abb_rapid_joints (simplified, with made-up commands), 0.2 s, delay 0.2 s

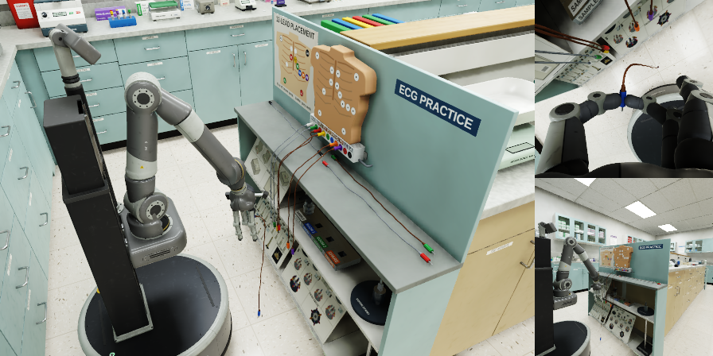R joints -19 4 -28 145 33 22 77, 440 -11 565, 29 13 -95, -56 -78 -28, 4, tips 0 -16 158, 30 94 176, 0 11 160, -30 94 176. Torso joints 373. Base. Camera 4 -1159 1580, 33 76 -56, 91 -42 -2
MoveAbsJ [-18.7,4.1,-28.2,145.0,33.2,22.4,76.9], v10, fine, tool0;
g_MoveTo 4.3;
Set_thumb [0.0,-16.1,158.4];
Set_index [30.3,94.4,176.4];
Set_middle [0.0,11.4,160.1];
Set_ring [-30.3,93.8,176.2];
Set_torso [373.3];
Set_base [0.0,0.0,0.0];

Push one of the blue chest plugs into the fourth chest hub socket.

MoveAbsJ [-18.3,4.5,-27.9,145.3,34.9,22.0,75.4], v10, fine, tool0;
g_MoveTo 0.0;
Set_thumb [0.0,-11.6,156.3];
Set_index [30.3,93.9,176.3];
Set_middle [0.0,3.9,156.0];
Set_ring [-30.3,94.7,176.1];
Set_torso [383.6];
